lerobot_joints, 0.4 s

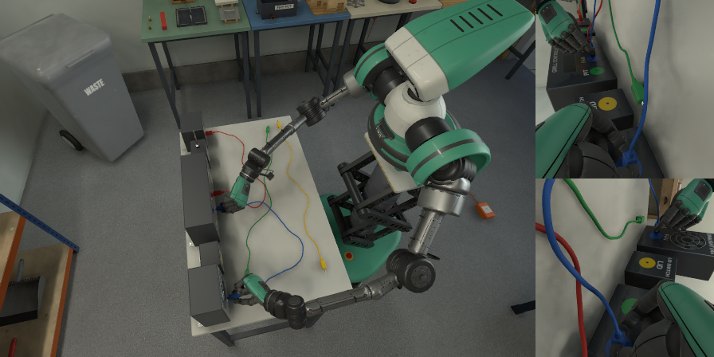R joints 52 12 -50 74 37 -36 -64, 670 43 867, 81 -4 -59, 4 100 -1, 3, tips 15 33 125, 17 58 126, 7 45 63, -10 43 56, -22 41 51. L joints 44 45 -25 64 100 -52 -128, 670 354 866, 80 3 -60, -2 100 1, 2, tips 15 -35 124, 16 -60 125, 7 -44 63, -10 -43 56, -22 -41 51. Torso joints 249. Base. Camera 620 569 1801, -12 -55 -83, -98 21 0
{"right_j1.pos": 51.6, "right_j2.pos": 12.1, "right_j3.pos": -50.2, "right_j4.pos": 74.1, "right_j5.pos": 37.1, "right_j6.pos": -36.3, "right_j7.pos": -63.8, "right_grip.pos": 3, "right_thumb_x.pos": 14.7, "right_thumb_y.pos": 33.3, "right_thumb_z.pos": 124.7, "right_index_x.pos": 16.6, "right_index_y.pos": 57.7, "right_index_z.pos": 125.7, "right_middle_x.pos": 6.7, "right_middle_y.pos": 45.5, "right_middle_z.pos": 62.6, "right_ring_x.pos": -9.8, "right_ring_y.pos": 42.8, "right_ring_z.pos": 55.7, "right_little_x.pos": -21.6, "right_little_y.pos": 41.3, "right_little_z.pos": 51.2, "left_j1.pos": 43.6, "left_j2.pos": 44.8, "left_j3.pos": -25.3, "left_j4.pos": 63.8, "left_j5.pos": 100.5, "left_j6.pos": -51.9, "left_j7.pos": -128.2, "left_grip.pos": 2, "left_thumb_x.pos": 15.3, "left_thumb_y.pos": -35.3, "left_thumb_z.pos": 124.1, "left_index_x.pos": 15.6, "left_index_y.pos": -60.2, "left_index_z.pos": 125.0, "left_middle_x.pos": 6.9, "left_middle_y.pos": -44.5, "left_middle_z.pos": 63.2, "left_ring_x.pos": -10.3, "left_ring_y.pos": -43.3, "left_ring_z.pos": 56.3, "left_little_x.pos": -21.8, "left_little_y.pos": -41.3, "left_little_z.pos": 50.9, "t1.pos": 248.7, "forward.pos": 0.0, "left.pos": 0.0, "turn_left.pos": 0.0}

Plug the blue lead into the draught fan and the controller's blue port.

{"right_j1.pos": 52.8, "right_j2.pos": 12.1, "right_j3.pos": -50.6, "right_j4.pos": 72.0, "right_j5.pos": 40.1, "right_j6.pos": -35.3, "right_j7.pos": -66.3, "right_grip.pos": 0, "right_thumb_x.pos": 19.6, "right_thumb_y.pos": 63.3, "right_thumb_z.pos": 111.6, "right_index_x.pos": 21.6, "right_index_y.pos": 29.7, "right_index_z.pos": 111.7, "right_middle_x.pos": 6.7, "right_middle_y.pos": 44.6, "right_middle_z.pos": 63.3, "right_ring_x.pos": -9.8, "right_ring_y.pos": 42.8, "right_ring_z.pos": 56.7, "right_little_x.pos": -21.2, "right_little_y.pos": 41.3, "right_little_z.pos": 51.3, "left_j1.pos": 45.3, "left_j2.pos": 43.6, "left_j3.pos": -25.7, "left_j4.pos": 61.3, "left_j5.pos": 100.0, "left_j6.pos": -52.1, "left_j7.pos": -128.8, "left_grip.pos": 0, "left_thumb_x.pos": 17.3, "left_thumb_y.pos": -62.4, "left_thumb_z.pos": 112.1, "left_index_x.pos": 20.6, "left_index_y.pos": -34.2, "left_index_z.pos": 113.0, "left_middle_x.pos": 6.8, "left_middle_y.pos": -44.5, "left_middle_z.pos": 63.9, "left_ring_x.pos": -10.3, "left_ring_y.pos": -43.3, "left_ring_z.pos": 56.6, "left_little_x.pos": -21.8, "left_little_y.pos": -41.3, "left_little_z.pos": 51.9, "t1.pos": 248.7, "forward.pos": -0.1, "left.pos": 0.0, "turn_left.pos": 0.0}
